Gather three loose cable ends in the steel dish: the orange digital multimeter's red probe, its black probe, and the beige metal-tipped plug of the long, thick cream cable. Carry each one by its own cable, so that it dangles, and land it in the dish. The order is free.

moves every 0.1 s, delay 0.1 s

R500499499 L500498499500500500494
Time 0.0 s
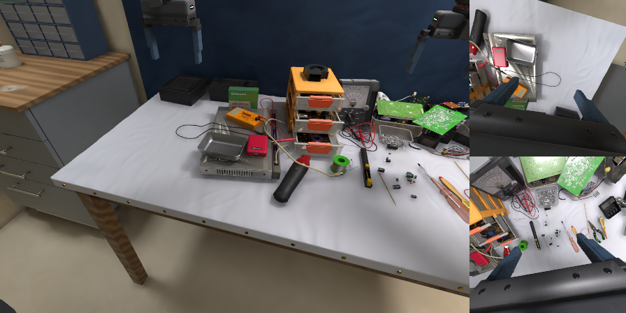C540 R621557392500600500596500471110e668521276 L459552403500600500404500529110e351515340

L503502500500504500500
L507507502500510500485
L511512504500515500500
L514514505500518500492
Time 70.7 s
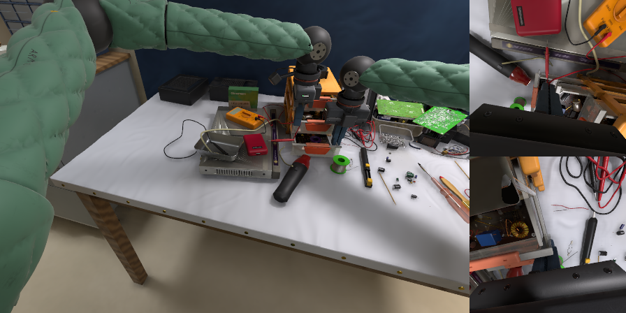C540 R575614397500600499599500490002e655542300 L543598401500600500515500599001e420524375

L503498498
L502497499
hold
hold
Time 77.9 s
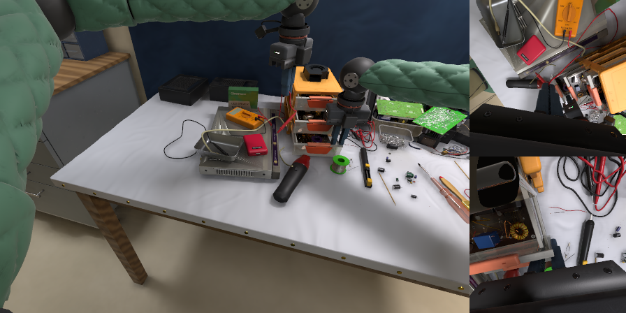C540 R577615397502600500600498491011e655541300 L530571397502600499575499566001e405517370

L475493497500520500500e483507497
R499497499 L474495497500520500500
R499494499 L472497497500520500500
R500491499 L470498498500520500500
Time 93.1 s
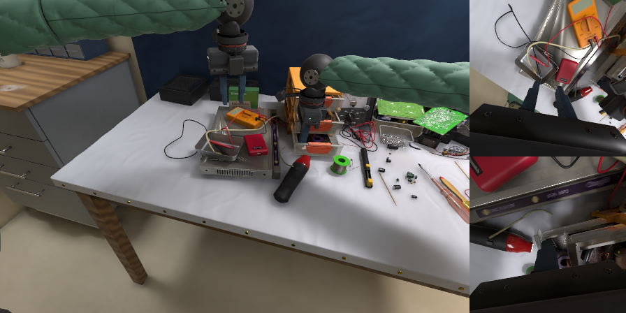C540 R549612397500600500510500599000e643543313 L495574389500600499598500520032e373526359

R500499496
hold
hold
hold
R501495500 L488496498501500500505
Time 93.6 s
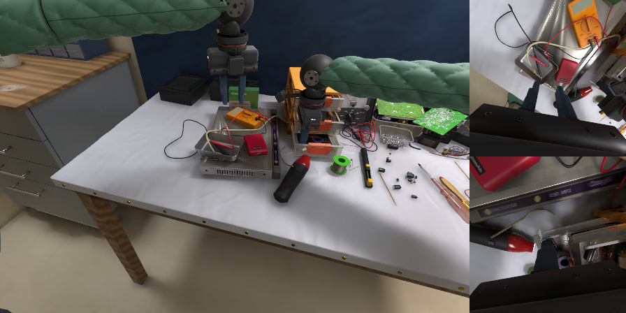C540 R549613396500600500510500599000e643543313 L495574390500600499598500520032e373526359

R501490501 L475495497501500500511
R500482500e495493503 L467494497
R498476496 L467494497500500500506e477506486
R492475482501501499500 L466494497e476504484
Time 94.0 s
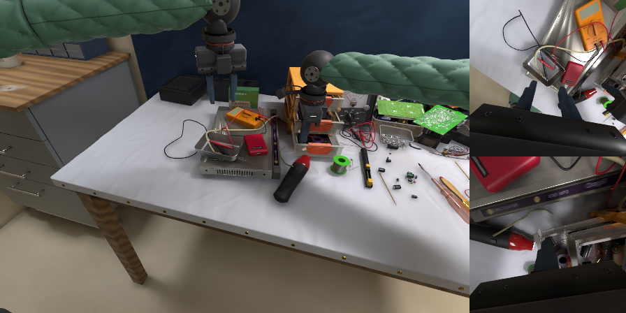C540 R549609397500600500510500599000e643541313 L487573389501600500598499520043e365527355

R485481468502503498510 L467493497500500501506
R483490468505507495506 L467493497
R485497476508512493500 L467494498500500501505
R488504483509514491497 L468495498
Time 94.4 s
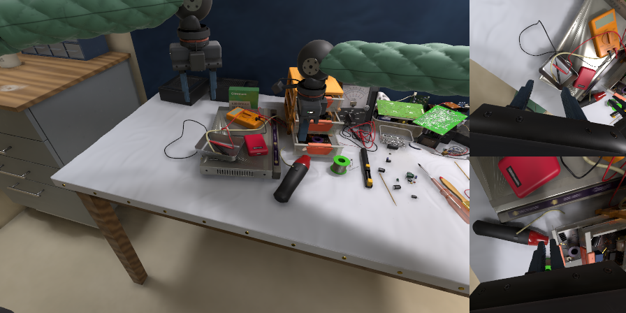C540 R544602387504600504515496599010e643534311 L472571388500600500598500520055e354529347

R490506487510514490500 L470495498499500500500
R492506489510514490506 L481496498
R494506490510514491505
R494506491510514491500e478491514
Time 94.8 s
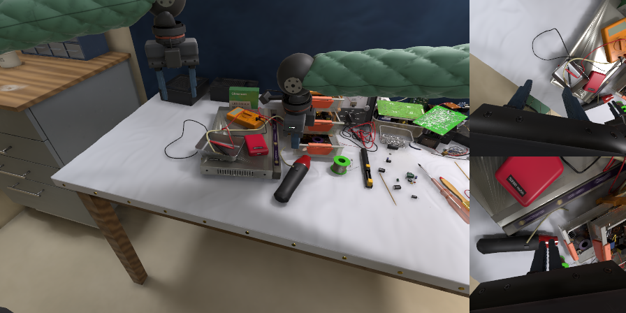C540 R540604382519597515533479592006e639529314 L461570388501600500598500520060e346533340

R493507490510515490503e474491516 L502498499e503497503
R493505490510515490500e473493517
R493505489509514491500e473496517
R493505489509514491500
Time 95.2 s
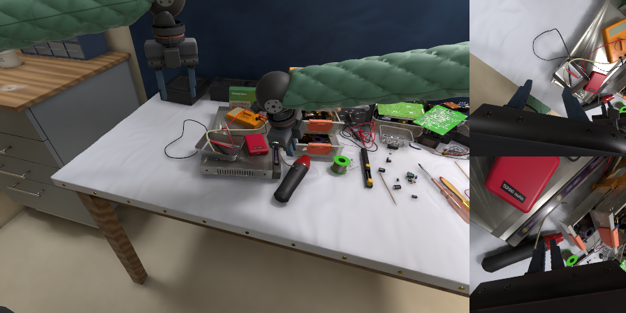C540 R537608378536590523547461579011e630525320 L461570388500600499598500520060e346532340

R493506489510514490504
R494505490509513491500
R495504491508511492500e471491513
R497501493505507495500e479489508
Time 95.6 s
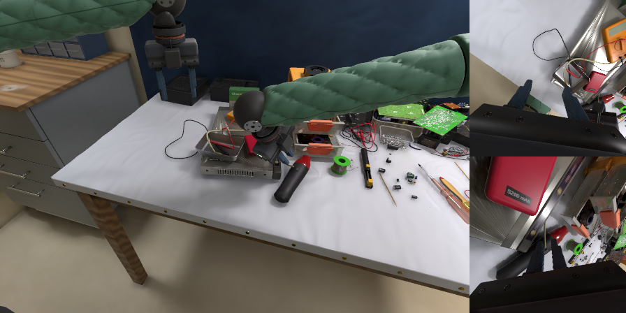C540 R534610374552581526555445563015e619523326 L461570388500600499598500520060e346532340

hold
hold
hold
hold
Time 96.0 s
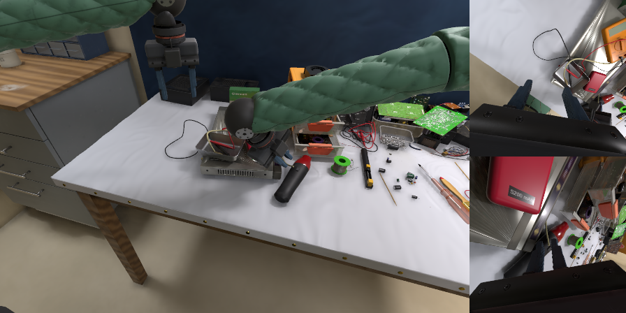C540 R534611373557578526556440557015e614519327 L462570388500600500598500520060e347531340

hold
R500500499
R500500500
hold
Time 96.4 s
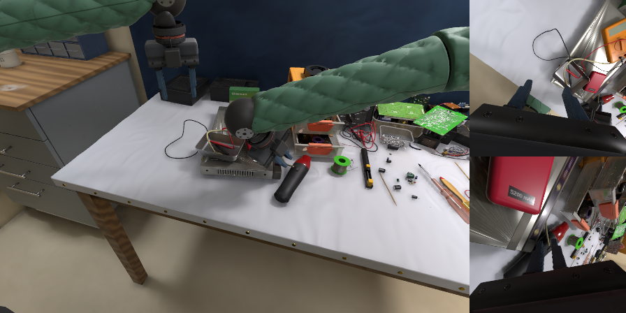C540 R533611373557578526556440557015e614519327 L461570388500600499598500520060e346532340

hold
hold
R504503500500500500497
R507507502
R509509503
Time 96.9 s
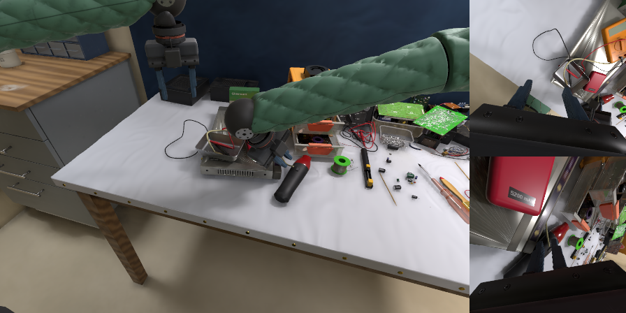C540 R534612373557578526556440557015e614520327 L461570388500600500598500520060e346532340

R511513504
R508507503
R505503501
R502501499
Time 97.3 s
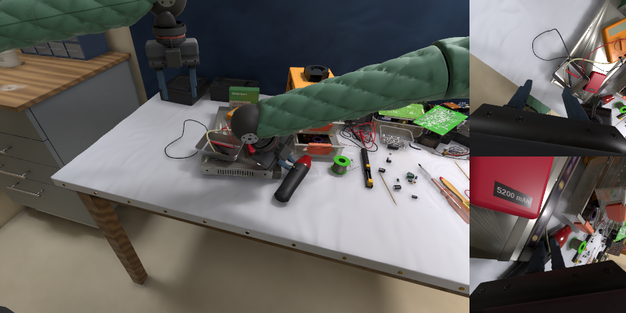C540 R537616375557578525556440557012e616522327 L462570388500600499598500520060e346531340

hold
hold
R501499499500500500488
hold
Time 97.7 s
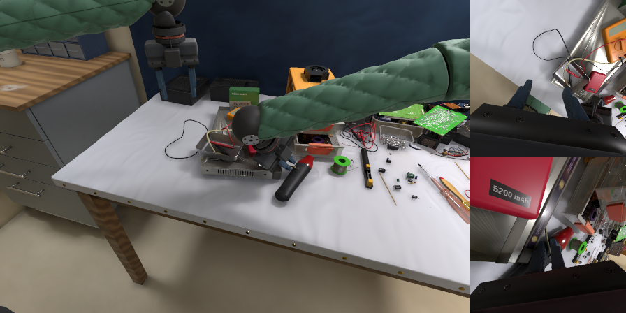C540 R537617375557578526556440557012e616523327 L461570388500600500598500520060e346532340

hold
hold
R500498499
R501493499
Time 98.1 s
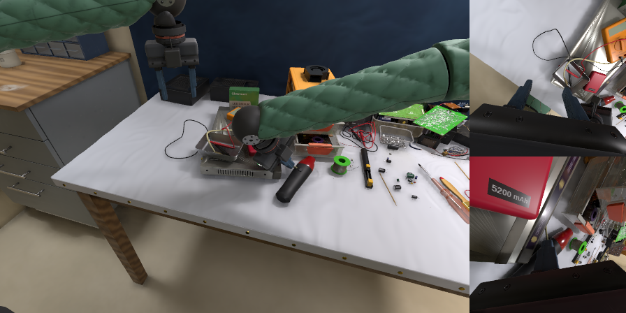C540 R537617375557578526556440557000e616523327 L461570388500600499598500520060e346531340

R501487499
R501483499
R501483499
R501489499
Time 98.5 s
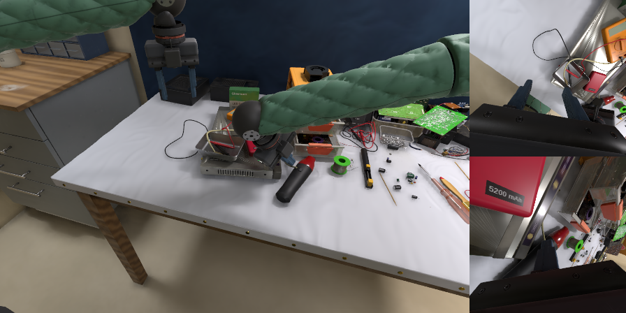C540 R538613375557578525556440557000e617521326 L461570388500600499598500520060e346532340

hold
hold
hold
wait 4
R499501499502496501510e499501501
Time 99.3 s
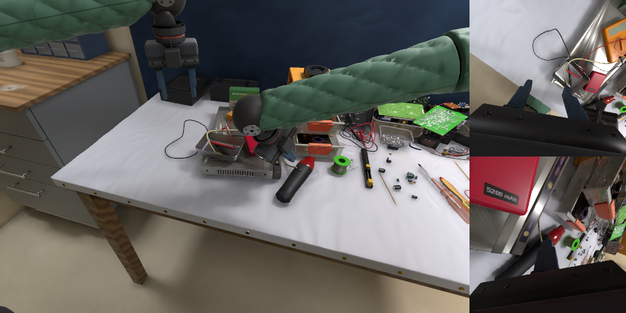C540 R538610375557578526556440557000e617519325 L461570388500600500598500520060e346532340

R498504499505492501511
R496507499508488501500
R495508499508486502500
R498509500507489501500
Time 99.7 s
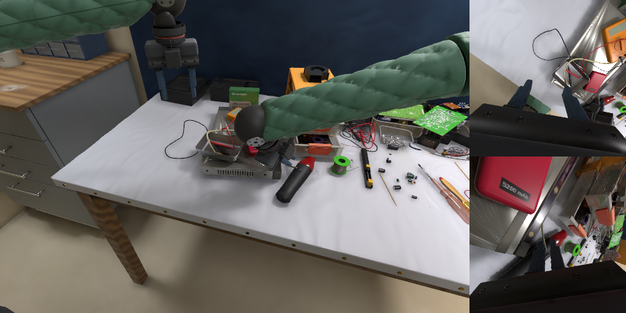C540 R536613375552576538549436559011e618519325 L461570388500600500598500520060e346532340

R502508501504493501500
R505508502502496501500
R507506502501499500503
R507506502
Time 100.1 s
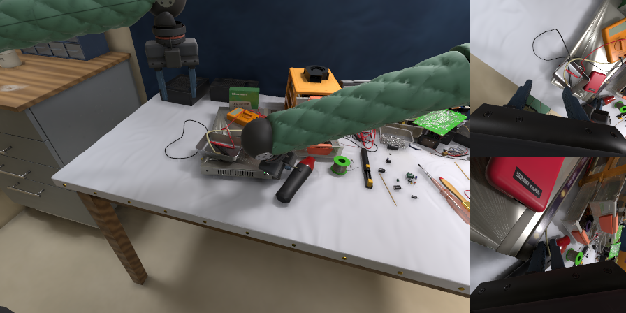C540 R537617376547574547544434560011e621521324 L461570388500600499598500520060e346532340

R508507502500500500500
R508509502 L501499499
hold
hold
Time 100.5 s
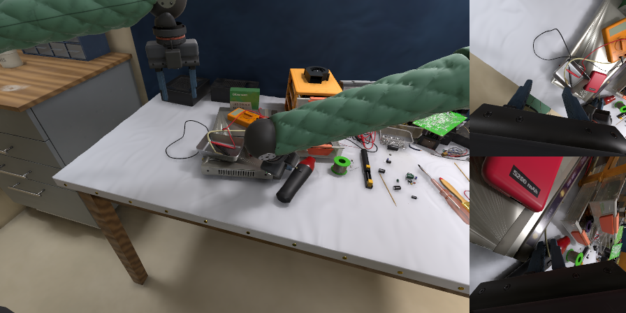C539 R538617377546575547545434560013e623522324 L462570389500600500598500520060e347532341

L501498500
hold
L501498499
hold
hold
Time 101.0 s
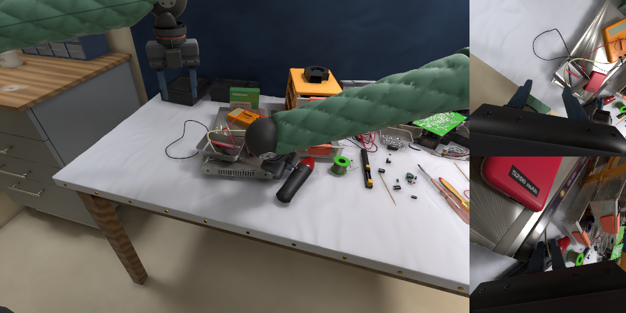C539 R538617377545576547546435561013e624522324 L462570389500600500598500520060e347532342

R506502499
R504498496e495497502
R503499497502499501500e501499499
R501499499503498504500
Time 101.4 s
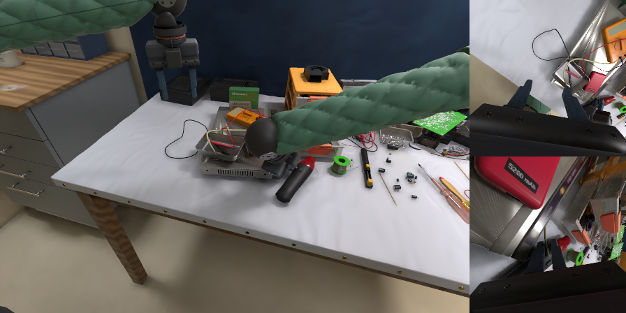C540 R538617376546575547545434560014e623521323 L462570389500600499598500520060e347531341

R501501500504497507500 L500497497
R501503502504497508500
R502504503504497509500 L501499499
R502504502503497508500
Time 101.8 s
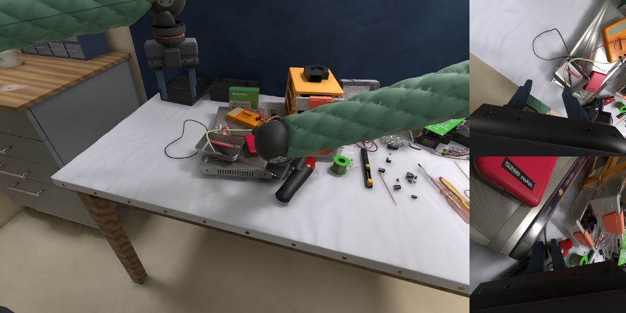C540 R539618377536577553549436559014e629523320 L461570388500600500598500520060e346532340

R501502500502498505500
L500498499
hold
hold
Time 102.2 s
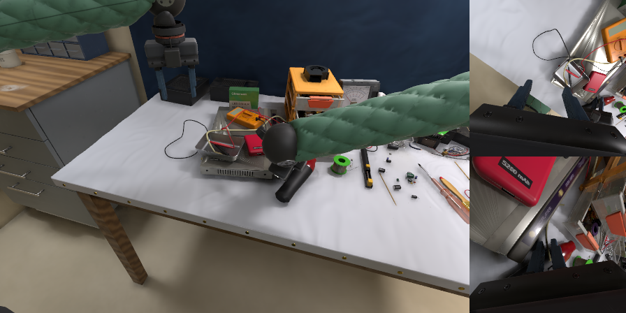C540 R539619377530578555552438559014e633526318 L461570388500600499598500520060e346532340

R501498499500500500486
hold
hold
hold
